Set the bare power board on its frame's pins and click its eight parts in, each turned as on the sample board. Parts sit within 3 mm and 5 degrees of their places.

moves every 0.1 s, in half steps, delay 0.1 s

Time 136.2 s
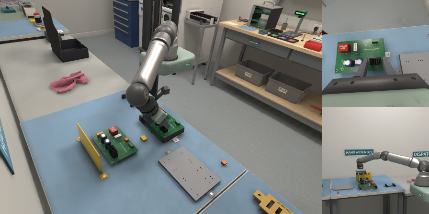C537 R514640410544582537564500423039e507570473

R494482496
hold
hold
hold
R500482492496498500500
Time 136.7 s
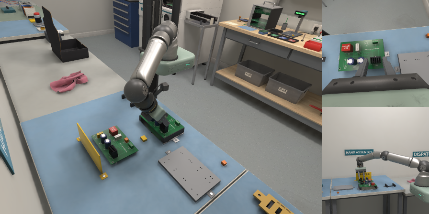C537 R513637409544582537564500423039e506570474

R501466486490496499500
R527474479471486492500
R556494469451474487488e545426518
R578506464437466487500
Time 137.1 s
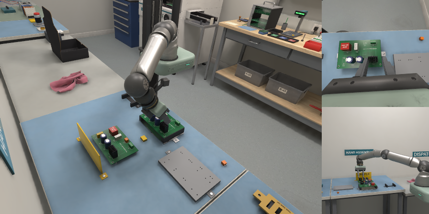C537 R514632407544583533566494425039e507565475

R584512461429464490500
R588516461424462496500
R590518461422462502500
R590522461422462510500
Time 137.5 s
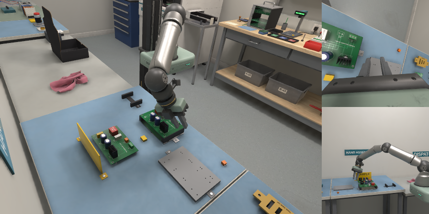C537 R533635398548588498581455463027e518548481

R588526459423464516500
R588528461427466522500
R580528464431470526500
R566530468443476525500
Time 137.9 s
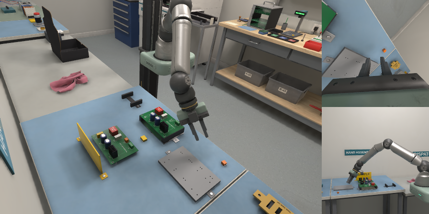C537 R553640389544581462590458515027e522540485

R555530475453480523500
R549530479461484520500
R539530480467488520500
R531532480473490516500
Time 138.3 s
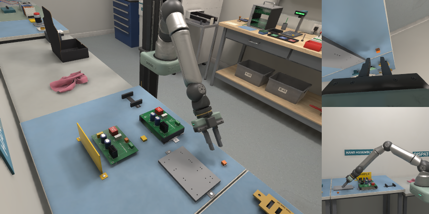C537 R567647384539571441590485541027e511548481

R523534483481494511500
R511524489488498507500
hold
hold
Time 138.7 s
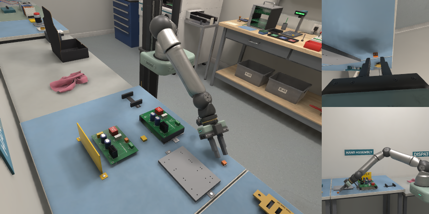C537 R572654381536565433588501547027e503562476

hold
hold
hold
R504508496500502500500
R507518490502504498500
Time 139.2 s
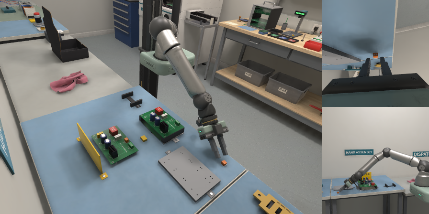C537 R572654381536564432588501547027e503563476

R509520485
R505514488
R504508492
R502506496
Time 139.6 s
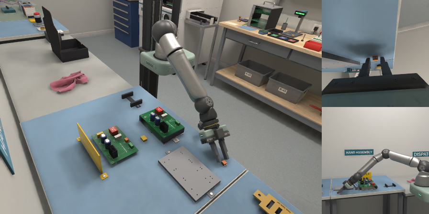C537 R574657378535564432589499546027e506566475

Re496508498
hold
hold
R502500500498500500473
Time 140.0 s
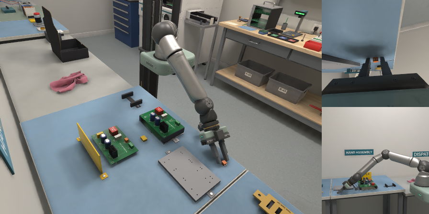C537 R574658378535565432589499546027e506567474

hold
hold
R500500500
hold
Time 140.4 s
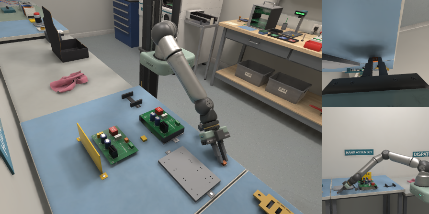C537 R574658378535564432589500546014e505568474

hold
R496478504504500496500
R489456513511502489500
R468452532527506473500
R453458549542508458500
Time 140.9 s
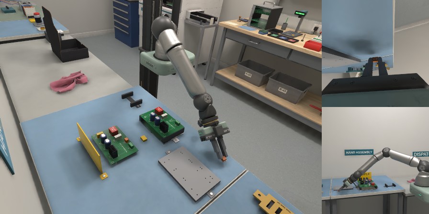C537 R572652380539566435589491544014e505562476

R441464553550512453500
R441468557556516455500
R435476564564518460500
R430482568572520466500
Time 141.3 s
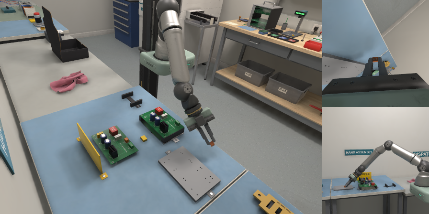C537 R561645390554570454584453527014e509545483

R430484570579522474500
R428488572583524481500
R428490572584526491500
R428494572584526501500
